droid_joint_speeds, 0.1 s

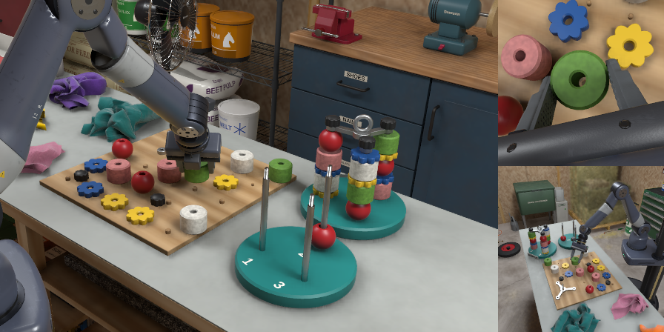R joints -16 43 91 56 31 -90, 559 239 73, 30 52 -80, 87 -50 0, 54. Torso joints 521. Base. Camera 49 -909 719, 43 78 -45, 88 -47 4

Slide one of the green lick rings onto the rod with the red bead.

[0.40, -0.21, -0.28, -0.51, 0.71, 0.22, 0.60, -0.001, 0.000, 0.000, 0.00]
